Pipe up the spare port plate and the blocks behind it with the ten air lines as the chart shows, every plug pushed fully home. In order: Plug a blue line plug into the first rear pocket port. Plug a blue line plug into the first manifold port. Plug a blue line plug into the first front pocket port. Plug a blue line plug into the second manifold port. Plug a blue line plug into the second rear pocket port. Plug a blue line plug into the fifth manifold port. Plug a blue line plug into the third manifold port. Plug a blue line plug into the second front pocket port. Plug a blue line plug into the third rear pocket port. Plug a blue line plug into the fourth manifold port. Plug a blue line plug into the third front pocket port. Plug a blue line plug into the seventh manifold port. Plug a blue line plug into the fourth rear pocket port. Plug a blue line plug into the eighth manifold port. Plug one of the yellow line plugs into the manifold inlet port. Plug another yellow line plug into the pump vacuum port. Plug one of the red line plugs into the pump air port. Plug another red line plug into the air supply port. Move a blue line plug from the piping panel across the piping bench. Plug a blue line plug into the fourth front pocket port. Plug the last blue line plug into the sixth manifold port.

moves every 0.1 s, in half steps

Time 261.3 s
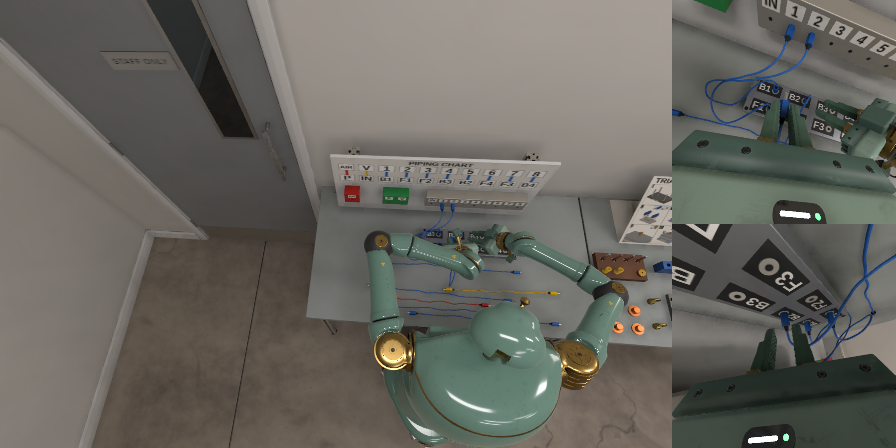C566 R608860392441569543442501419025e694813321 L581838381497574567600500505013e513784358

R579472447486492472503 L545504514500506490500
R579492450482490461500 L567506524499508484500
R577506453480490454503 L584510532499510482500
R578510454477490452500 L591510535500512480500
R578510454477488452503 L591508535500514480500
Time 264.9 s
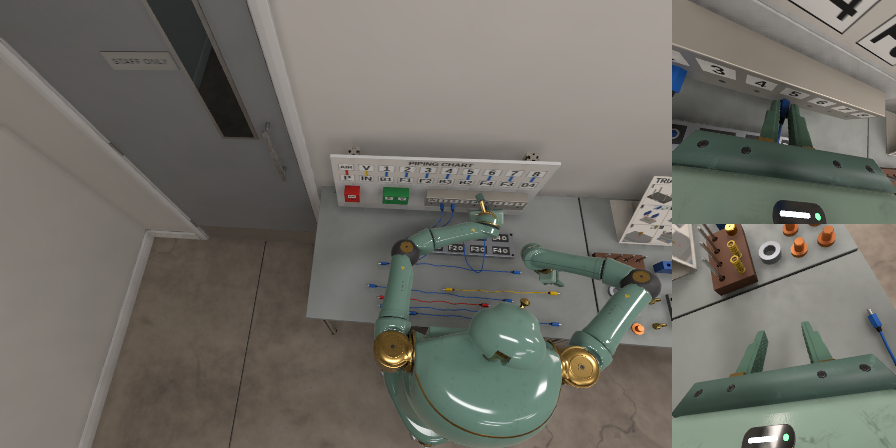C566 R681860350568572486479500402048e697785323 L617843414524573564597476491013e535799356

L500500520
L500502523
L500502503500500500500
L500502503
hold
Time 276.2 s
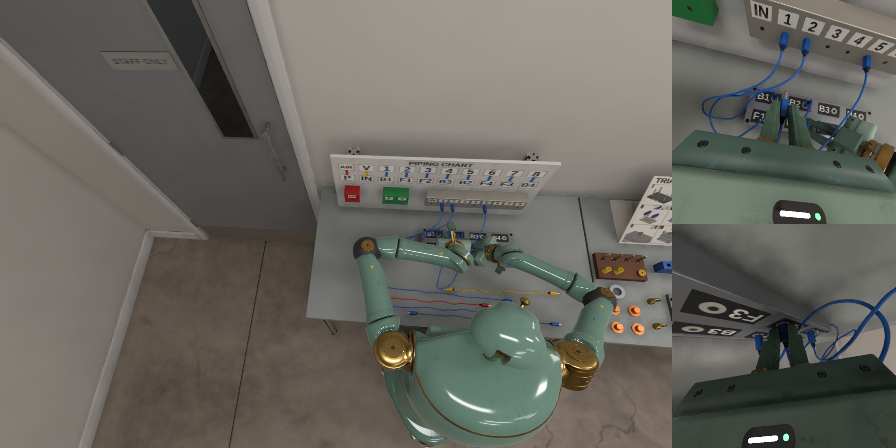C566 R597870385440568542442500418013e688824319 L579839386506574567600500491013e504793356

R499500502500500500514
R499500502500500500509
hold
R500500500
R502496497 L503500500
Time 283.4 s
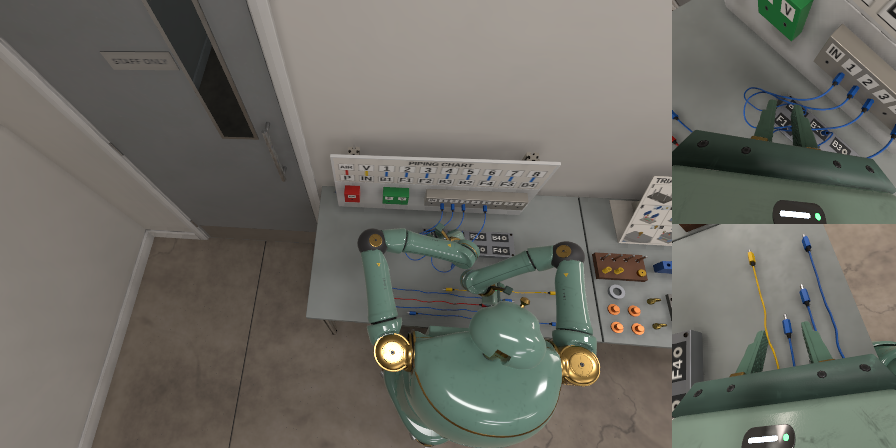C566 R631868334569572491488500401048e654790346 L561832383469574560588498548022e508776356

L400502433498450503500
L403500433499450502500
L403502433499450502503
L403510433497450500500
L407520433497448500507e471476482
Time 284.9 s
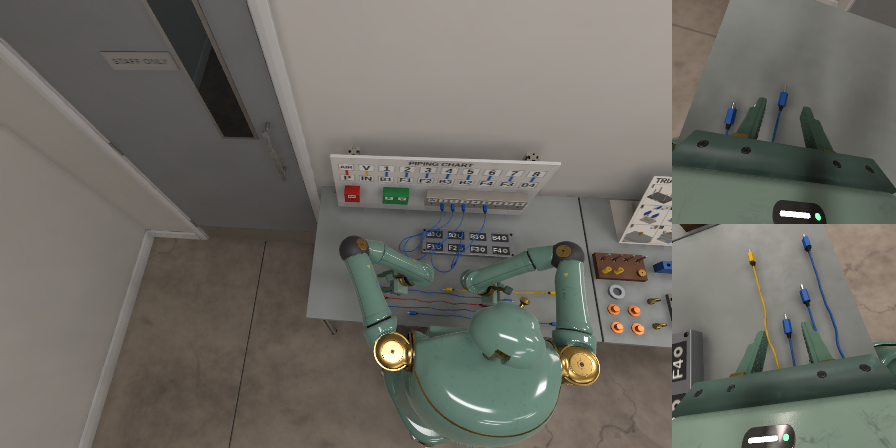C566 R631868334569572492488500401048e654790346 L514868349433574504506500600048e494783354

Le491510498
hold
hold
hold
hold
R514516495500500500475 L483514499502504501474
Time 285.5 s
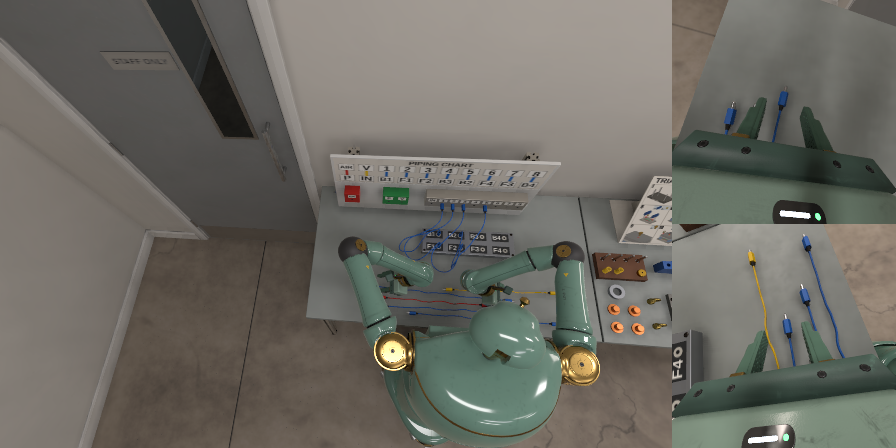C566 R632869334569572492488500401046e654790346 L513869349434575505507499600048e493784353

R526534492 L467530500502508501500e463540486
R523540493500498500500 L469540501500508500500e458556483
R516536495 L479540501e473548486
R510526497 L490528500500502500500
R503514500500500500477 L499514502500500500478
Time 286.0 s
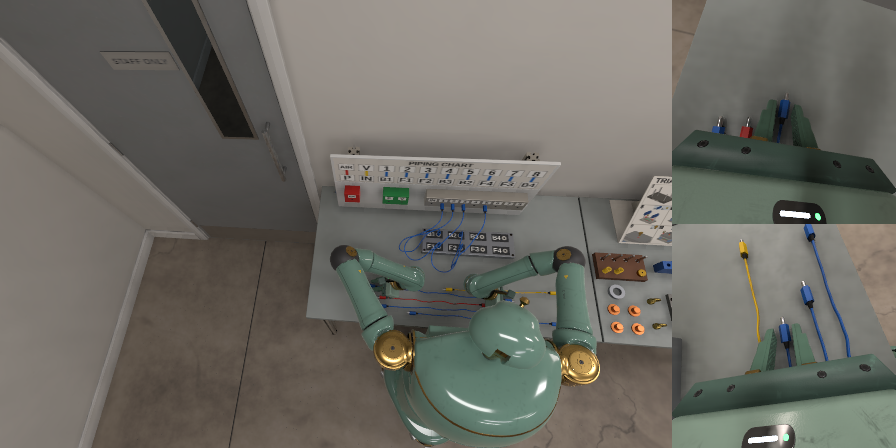C566 R636878333569572492488500401013e658797345 L507878349433574508511500599014e485795350

R500506500 L501504498500500500500
hold
hold
R498500499 L503498500
R493478499 L507474501
R486448502500500503500 L513444500500502500500
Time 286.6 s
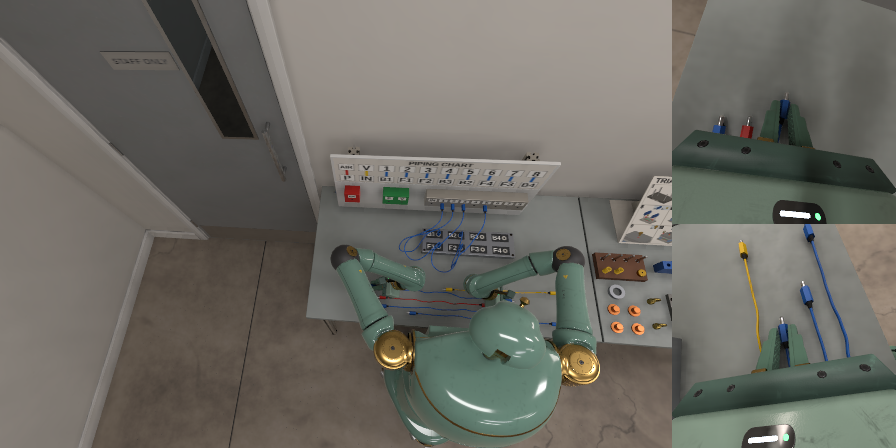C566 R636876333569572492488500401013e657796345 L508876350433574508511500599013e486793351

R484422508504502511500e520434497 L522420502500510500500
R485412513507506521500e545430487 L531406509500518500500
R487416523513510533500e574438473 L541402516500530503500
R489426534515512542500e592458460 L547406524500540503500
R490442545517514546500e598486452 L563418533500546503500
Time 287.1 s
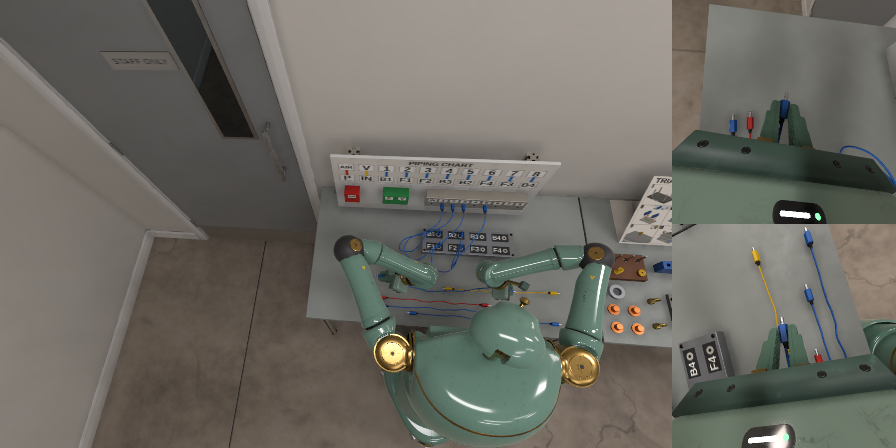C566 R632855338550587495482505402013e672780340 L517852353437574523533499594013e491774351

R489458557517514546500 L577434542500548503500
R490474568519512547500 L589458546499546502500
R491484577519512547500 L598476550500542500500e551510516
R490492581519512547500 L600488550501540498500e551532519
R491498584520512549500 L602496548501538498500e548542520
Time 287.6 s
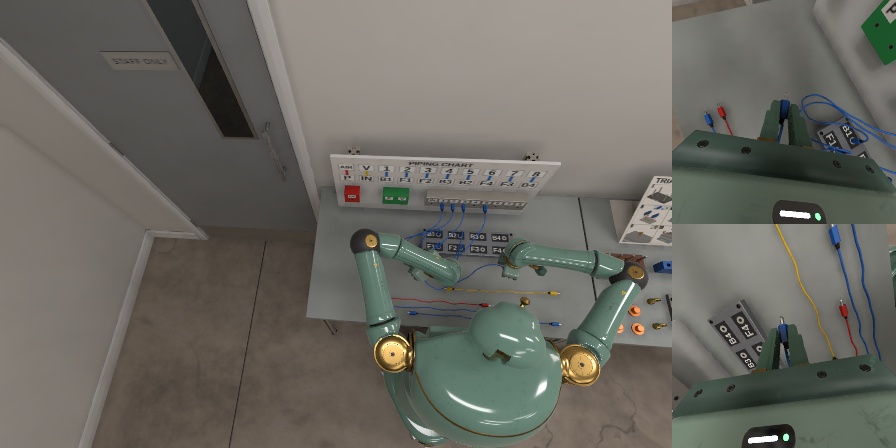C566 R629847357508599507467509406013e692788328 L542841366451574545568501573013e504771354

R492500585520514549500 L603500550501538498500
R494498586520514549500 L603500550501538498500
R491498584522512547500 L602500548501538498500
R490498581522512547500 L602500548501538498500e538568507
R493500575520514549500 L602500548501538498500e540576503
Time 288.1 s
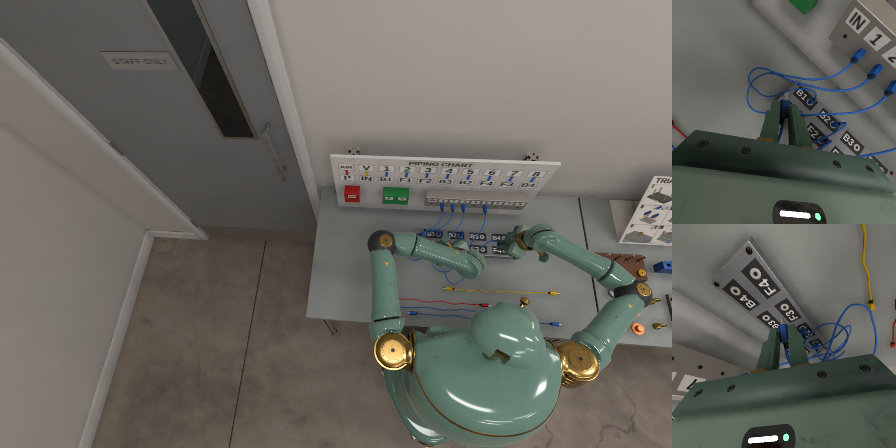C566 R626847380467591525452507412013e699801318 L570841379469574559589501546013e517785358

R493504568519514547500 L603500547503540500500
R490522558518512542500 L603500547503544500500
R488538549516512535500 L602498548502548497500
R483552535510508523500 L593500549502548497500
R481558521 L580502554502546497500
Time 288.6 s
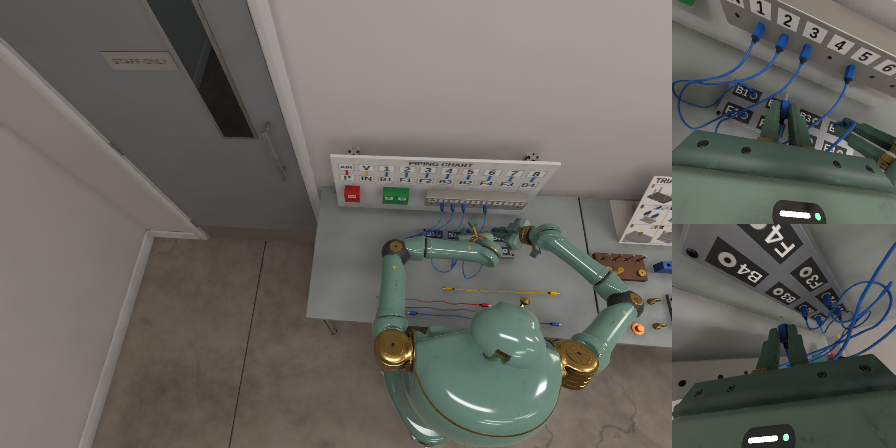C566 R623854394442571541443500418013e699814314 L597841392495575566600501507013e528802357

R481554511 L555504560501532498500
R485544506502500501500 L528504565501516498500
R492528504 L513504558501508498500
R496512502 L506504545
R498504499 L501502528
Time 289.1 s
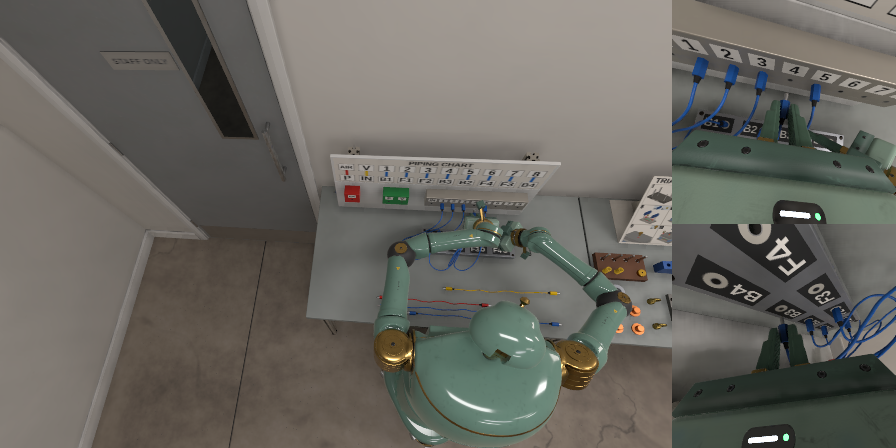C566 R620864397441569542442500418013e695819316 L606843408506575566600501491013e532804356

L499500514
hold
hold
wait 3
R498500499
R498502496
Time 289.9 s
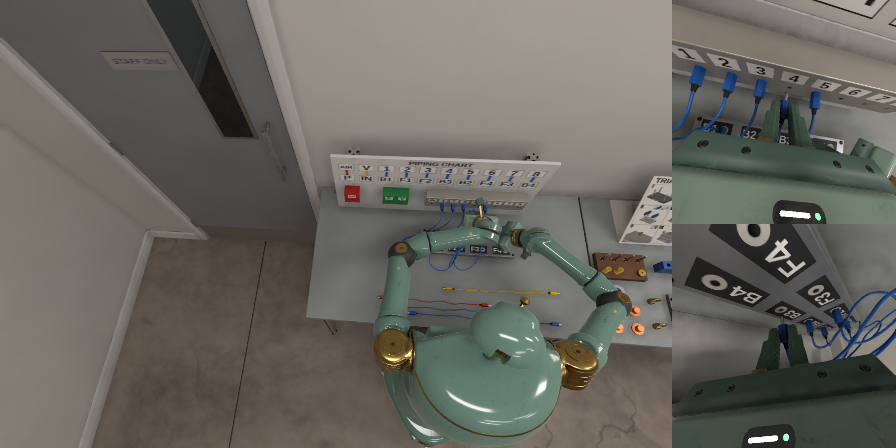C566 R620864397441569542442500418013e695819316 L606843410506574567600500491013e532804356

R498504496
R498508499
R500510500
R500510500
R500508497
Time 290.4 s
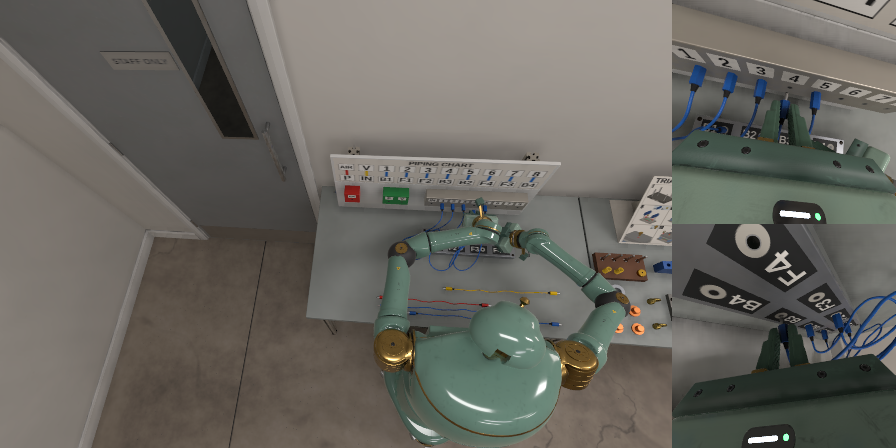C566 R620866396441569541443500418013e695821315 L606843410506574567600500491013e532804356

R500508497
R501510498
R500512497
R500514497
R500514497
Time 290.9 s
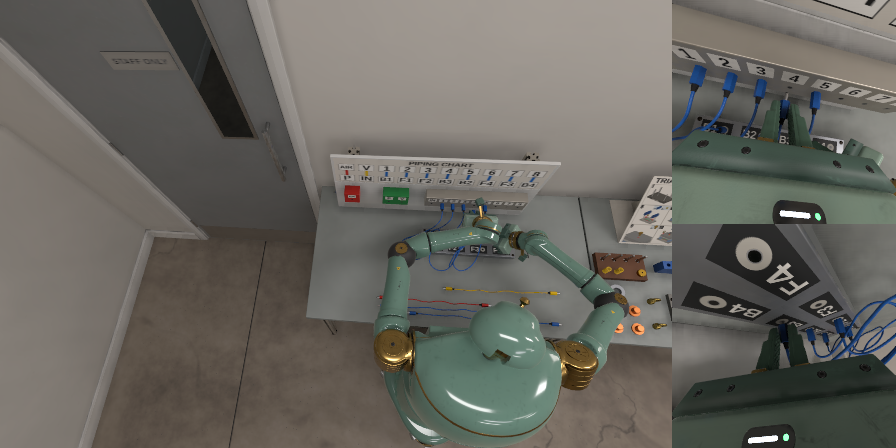C566 R620869396441569542442500418013e695822315 L606843409506574567600500491013e532804356

R500516497
R500520497 L500500500
R500522497497500498500
R500522497
R500522497
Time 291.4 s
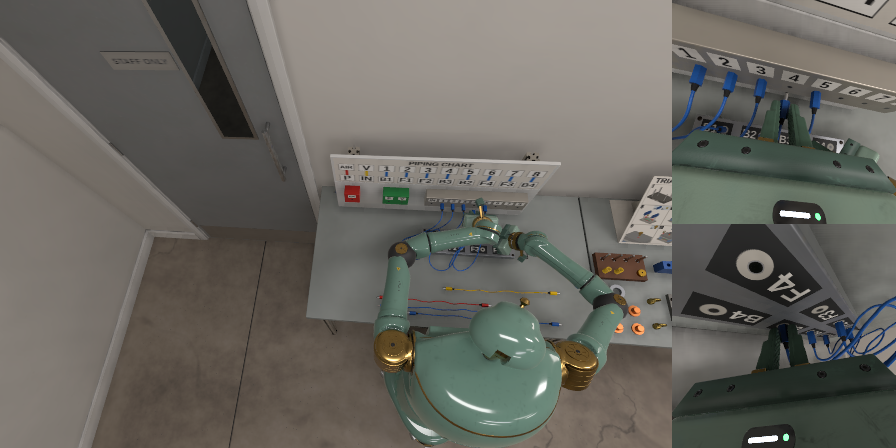C566 R620870396440568543442500418013e694823315 L606843409506574567600500491013e532804356

R500500500500500500500
hold
hold
hold
hold
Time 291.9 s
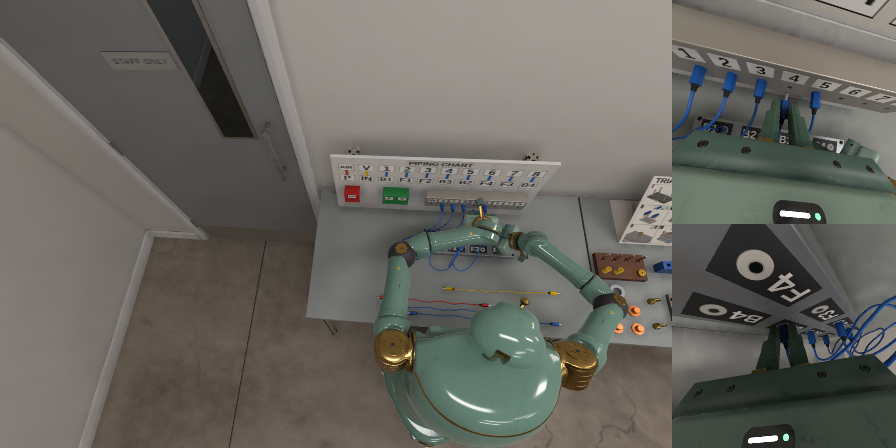C566 R620870396440568542442500418013e694823314 L606843410506574567600500491013e532804356

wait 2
L500500500
L503500502
L505500504
L502498507
L501498508
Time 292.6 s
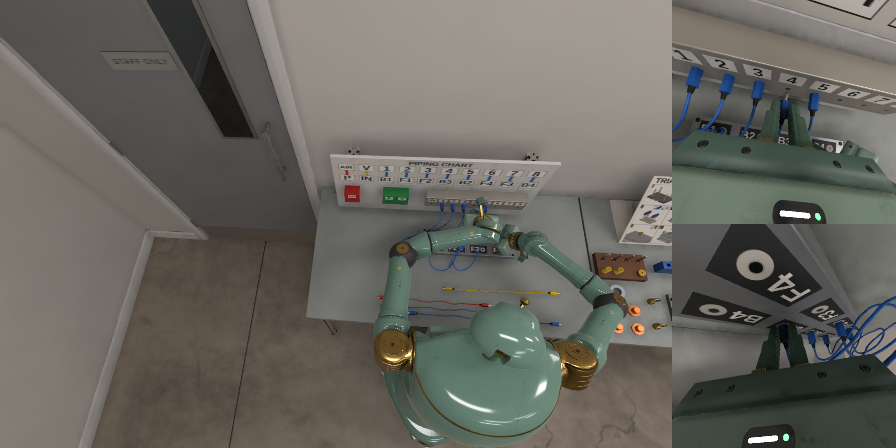C566 R620870396440568542442500418013e694823314 L606843411506574567600500491013e533804355

L500500510
L500500510
L501498508
L500498510
L500498513
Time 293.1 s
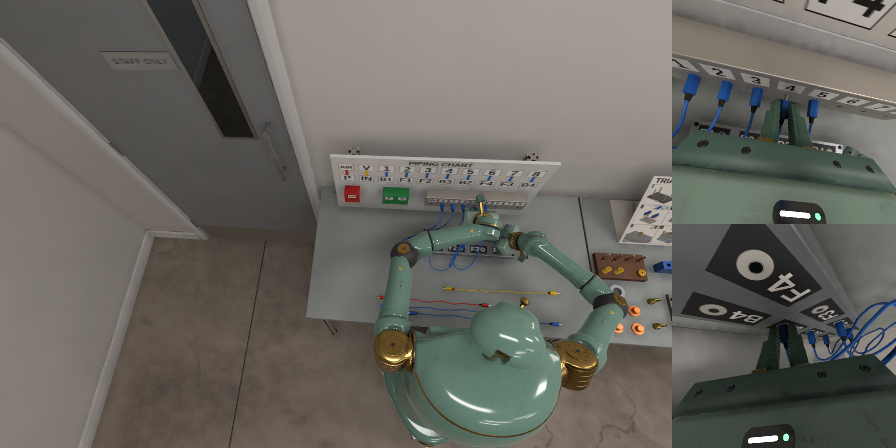C566 R620870396440568543442500418013e694823314 L607843413506575566600500491013e534803355

L500500513
L500500513
L501500516
L501500518
L501500518
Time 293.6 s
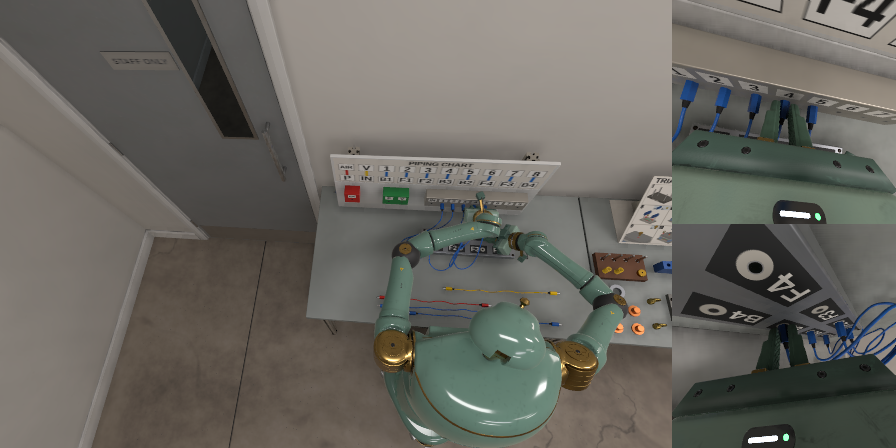C566 R620870396441568543442501419013e694823314 L607843415506575566600500491013e536803355

L500500520
R500502503500500500500 L500502503500500500500
hold
hold
hold
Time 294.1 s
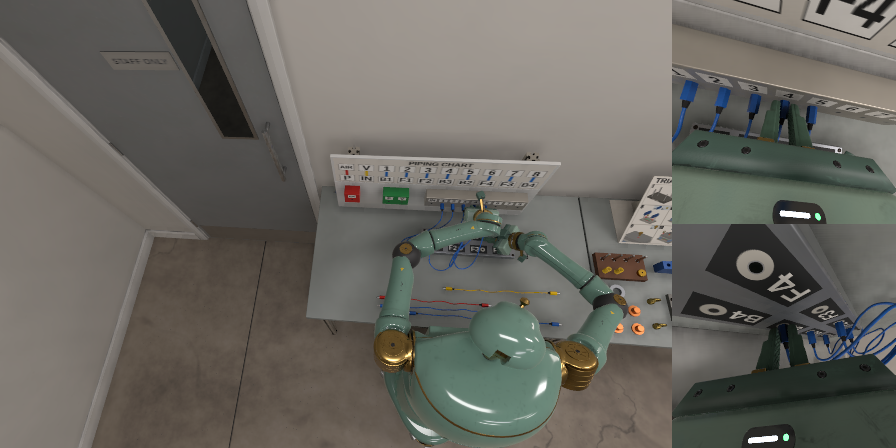C566 R620870396440568543442501418013e694823314 L607843415506576565600500491013e536803355

hold
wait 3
R500502503500500500515 L500502503500500500514
R500502503500500500510 L500502503500500500509
hold
hold
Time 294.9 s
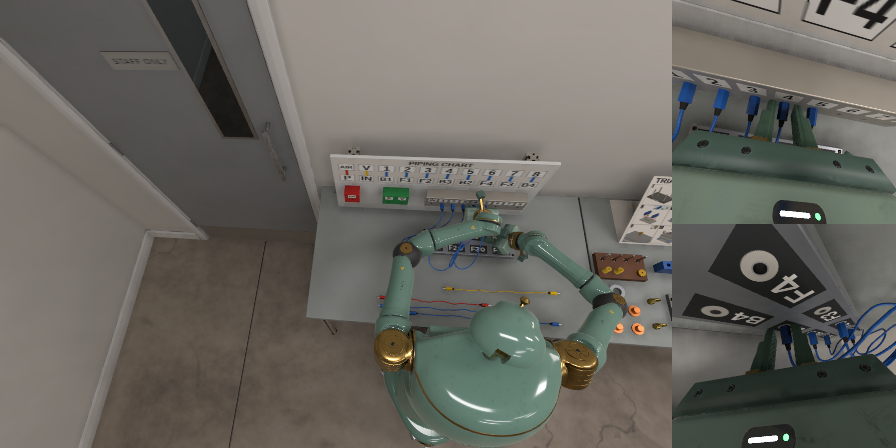C566 R620870397440568543442500418023e694823315 L607843416505576565600501491022e536803355

R502494497 L499494494
R515480487 L498480483
R531462476 L496462469
R548444464 L492438461
R554432456498498496500 L484418465
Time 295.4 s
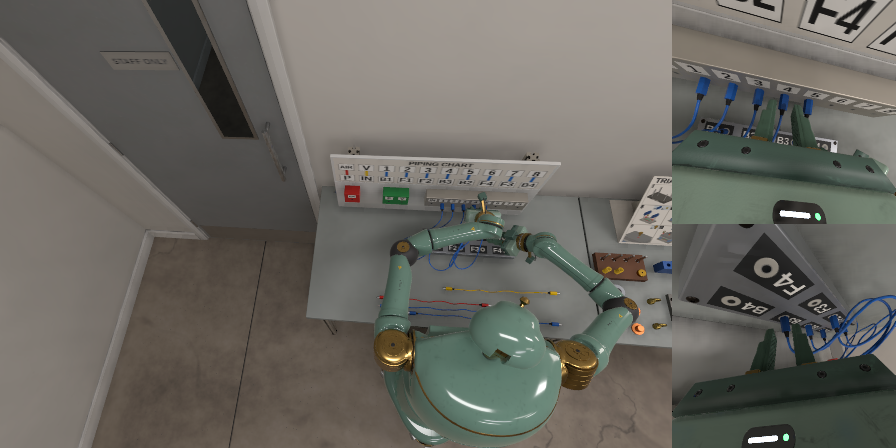C566 R626863392441568543442501419023e701818309 L606835410506575565600500491022e533800356

R545432454493494479500 L474410488500500500500
R531440453485488463500 L466408512
R518460451481486455500 L462410526502500501500
R510478447481486450503 L462410529
R509494439481486450500 L464408527
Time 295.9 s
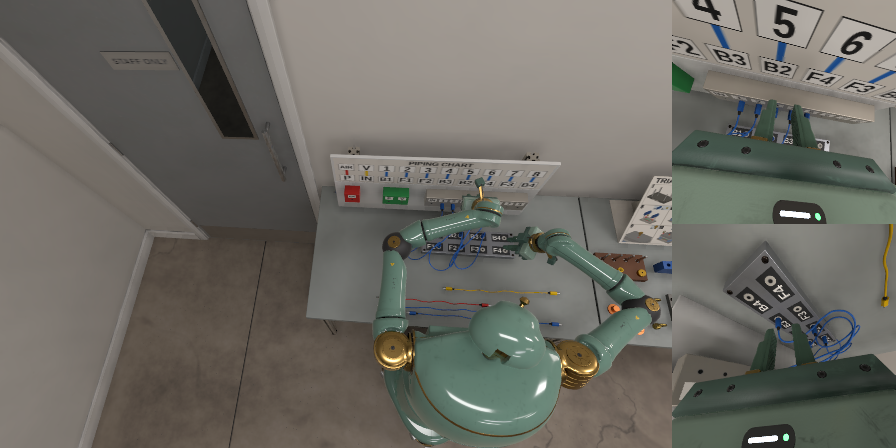C566 R635850379463588529451509413026e705805310 L598811413506575566600501491022e527788358

R508504431481484450505 L462408529503500500500
R510514422481484450500 L461410531
R509520416481486450504 L458414531
R509524413482486448500 L455416536503500500500
R509524411480486447504 L449420539
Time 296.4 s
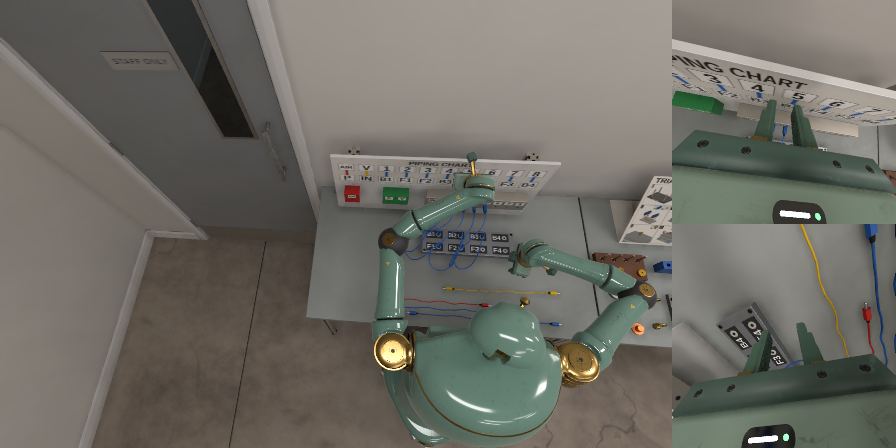C566 R637854358504599512468513406035e700798319 L587787422506574567600500490022e524776357

R509522411479486448500 L442432546503500500500
R509522411479486448504 L435448551
R510520412481486450500 L430472555506500499500
R509520413482486448505 L426496559
R508520415482486448500 L425516561
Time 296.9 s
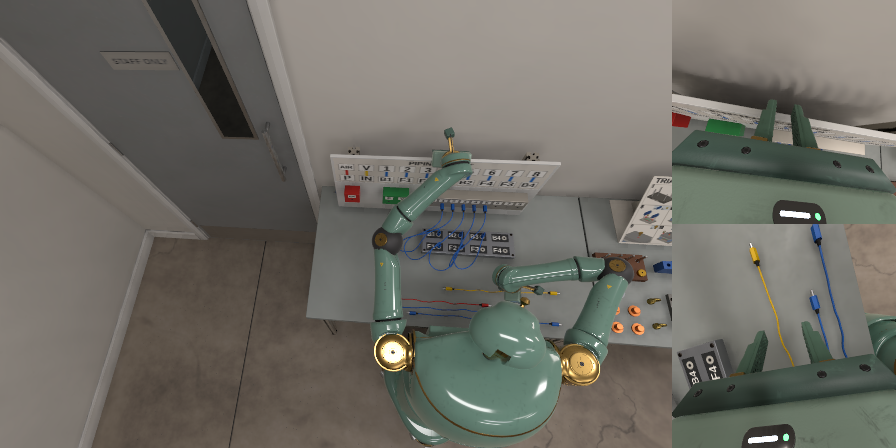C566 R640861334548588499486507401048e682790335 L569776436507572569600500490022e518772356

R508522421481486453500 L430528557504500498500
R507528445487490467500 L446526544
R502534471493496482500 L464518527
R503524487 L485508513
L494502505
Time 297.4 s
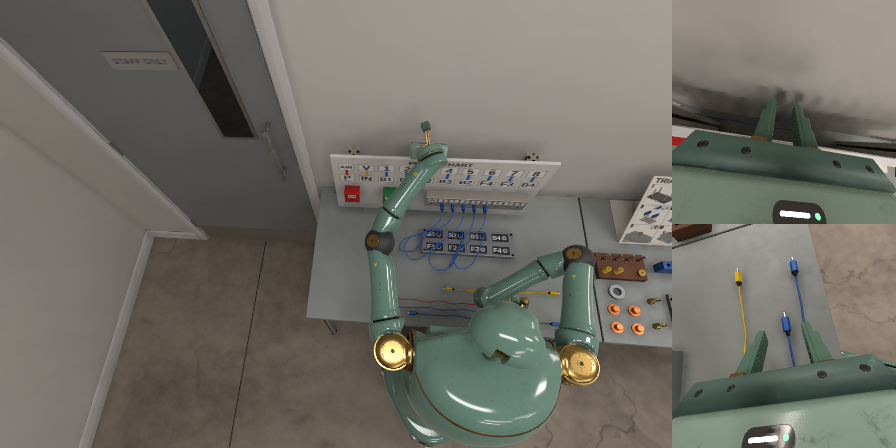C566 R641868322569572496494500400048e662793344 L556782447507571570599500490022e514775357

R500500497500500500500 L497500500502498501500
R498498499
hold
hold
hold
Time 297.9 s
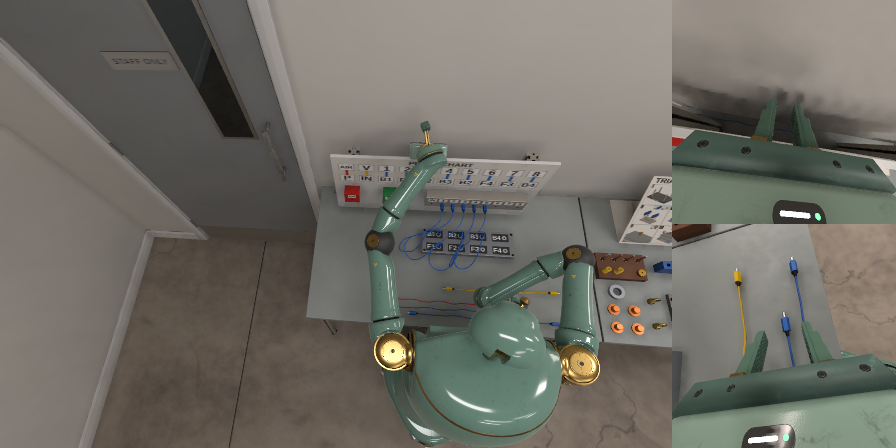C566 R641868322569572496494500400048e662793344 L556782447506571570600500491022e514776357

L498476486
L496454469501496498500
L488448450501480498500
L481462440498462499500e491472493
L479490433497450498500e488476493
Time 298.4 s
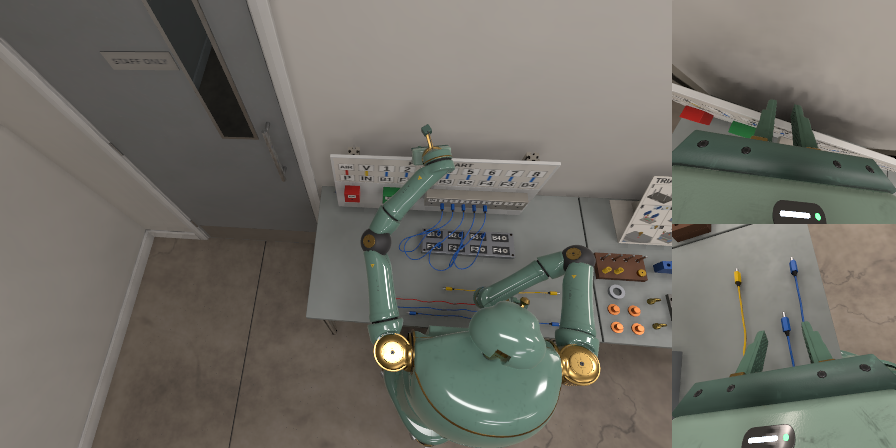C566 R641868322569572496494500400048e662792344 L553772436494571570599499510022e511771355

L475518428497446498503
L472546422497450500500
L472558418497458500500
L475570415496464499503
L476574416496468499505
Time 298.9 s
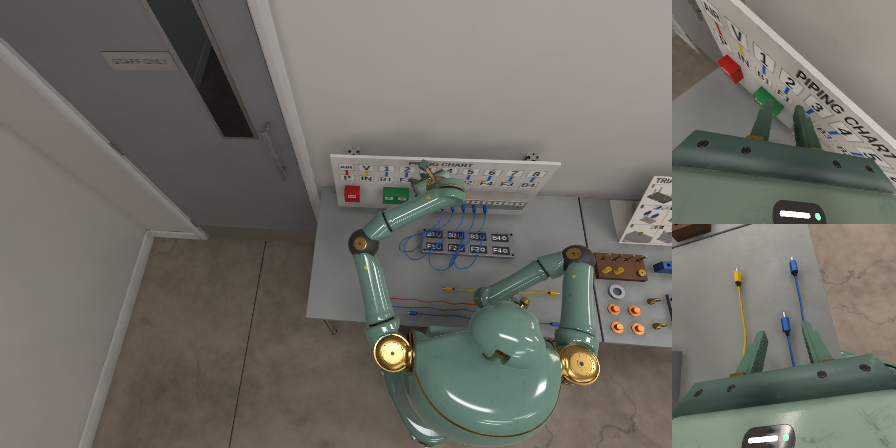C566 R641868322569572496494500400048e662793344 L546786414468571562588498548030e501769353

L478576417496470499500
L476576416496470499500
L475576415496468499500
L475576415496468499505
L476576416496470499500
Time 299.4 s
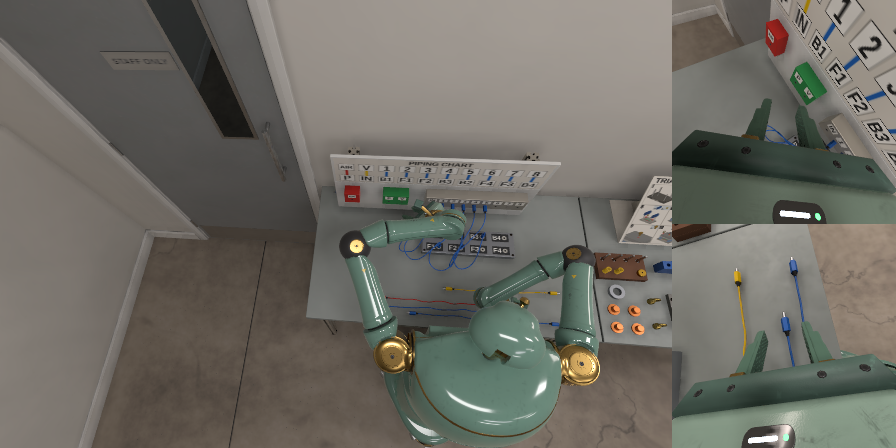C566 R641868322569572496494500400048e662793344 L540807392453572550571498570035e495761349

L478576417496470499500
L478576414496470499500
L478576414496470499504
L478576414497470498500e518502506
L479576416498470499500e521510512
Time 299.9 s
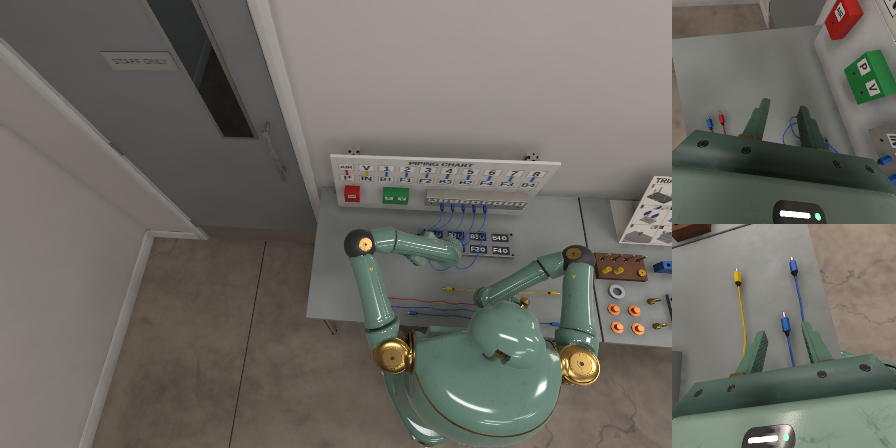C566 R641868322569572496494500400048e662793344 L534827369442573535550498587039e499758348

L478576414497470500500e527512514
L480574414496470499505e526518515
L480574414497470498500e522528517
L479574416498470499500e523538520
L479574416498470499500e524548521
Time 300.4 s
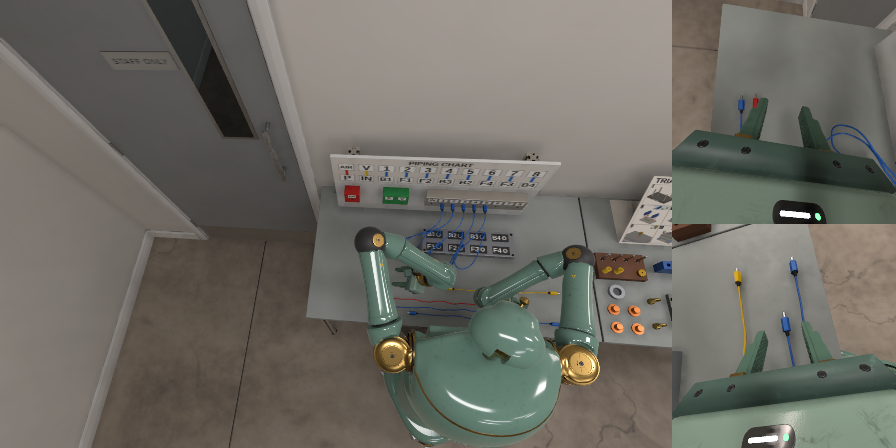C566 R641868322569572496494500400048e662793344 L528848347435574518524498597044e506764353

L482572415497470498504e518552519
L483572421497472498500e518564516
L484568429498476499500e513562515
L491558453498484499500e507558511
L497544478498492499500
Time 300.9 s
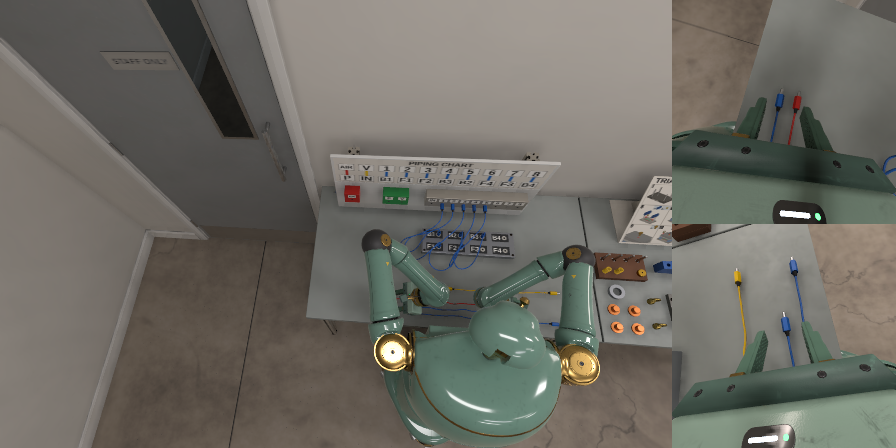C566 R641868322569572496494500400048e662793344 L524866330433574503504499600048e511780357

L499526492
L500512497
hold
hold
hold
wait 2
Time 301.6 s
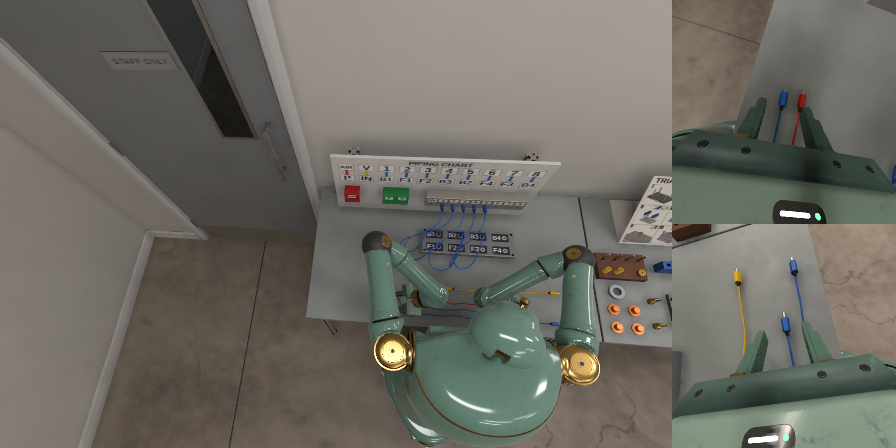C566 R641868322569572496494500400048e662793344 L524868329433574502503500600048e511784357

R517516498500500500474 L483514499500502500474
R532532497e534534486 L466532499500504500500
R531540496e532542484 L468540498500504500500
R521538496e520538487 L480538500
R511528499e509526492 L490528500
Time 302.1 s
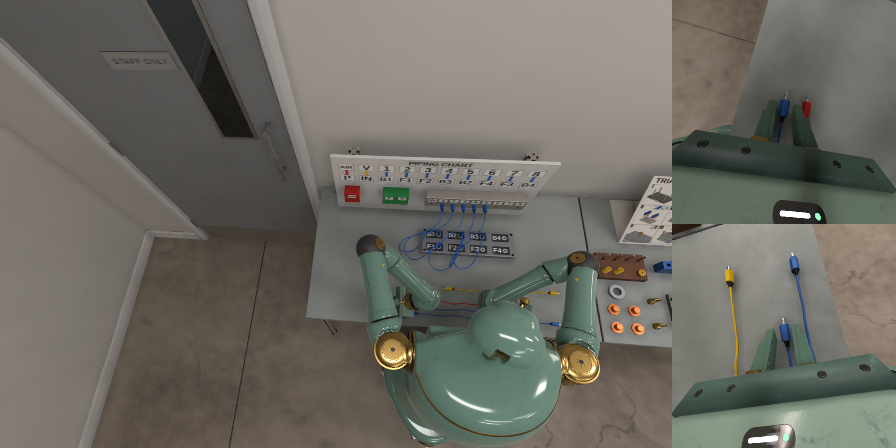C566 R647876321569572496494500400022e669800341 L518876329433574504506500600022e506791357

R503516500500498500478e501516496 L497514500500500500478
Re498508499 L500504500
R498504499500500500500
hold
R498500499 L503498500
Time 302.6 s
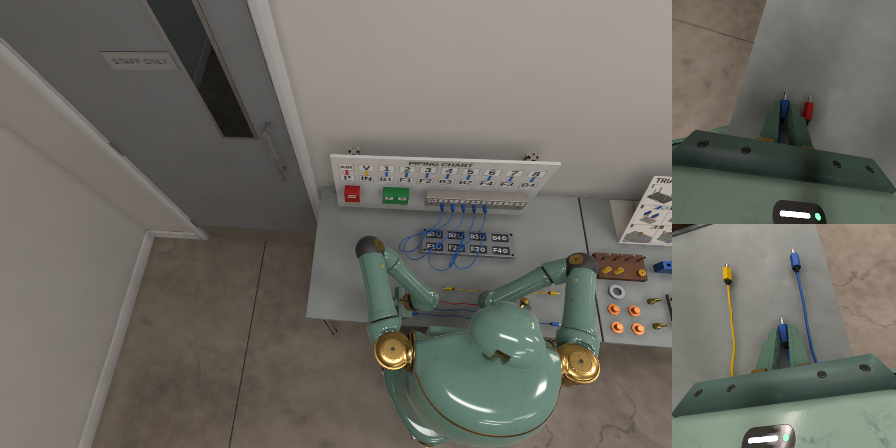C566 R647878321570571496495500400013e668802341 L517878329433574504505500600013e506792357

R493476499 L506476499
R483448502500500503500 L512450501500502500500
R461432508505504514500 L521430512500510500500
R439432516509508525500e506446499 L532420527499518502500e517430498
R421444527513512535500e516466495 L540424549499530502500
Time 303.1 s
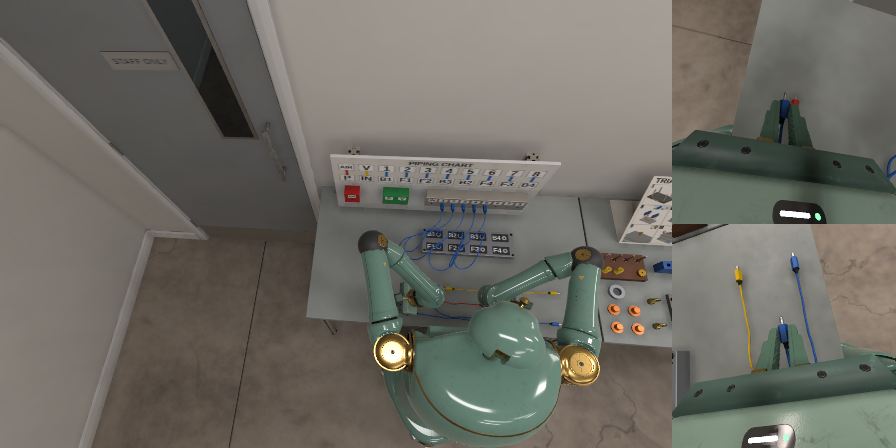C566 R639865323562578497492503400013e668790343 L522864332434575509513500599013e509779357

R410460534516514545500e520490490 L544434564500540500500
R405468538516514548500 L548440572502546501500
R405468538516514551500 L549440574502548501500
R405466538518514552500 L551444575502548501500
R404464539518514552500e511528493 L553448579502548501500
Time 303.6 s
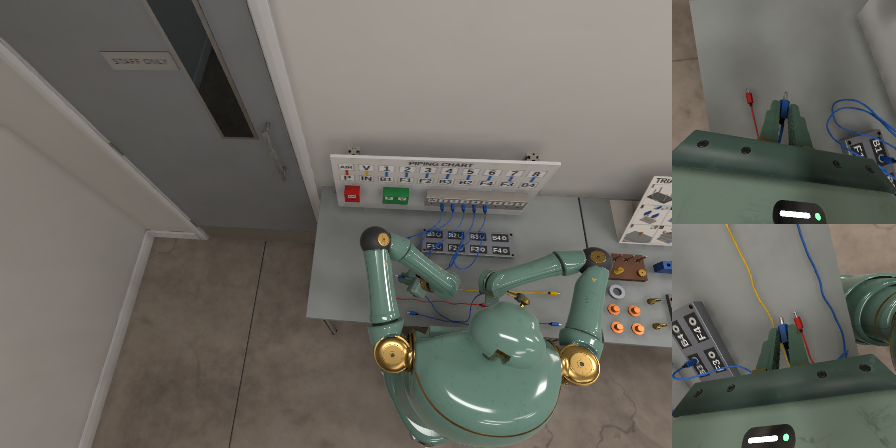C566 R614854333523597505476511404013e672789341 L535847352443575534552500586013e510767354

R404464542518514549500e508536496 L556456578503550500500
R409466543518516549500 L556462578501552498500
R413468544518516552500 L556470578501552498500e464546505
R419470549518514552500 L557480577503550500500e463568509
R430476555518514552500 L560488576503550500500e471582508
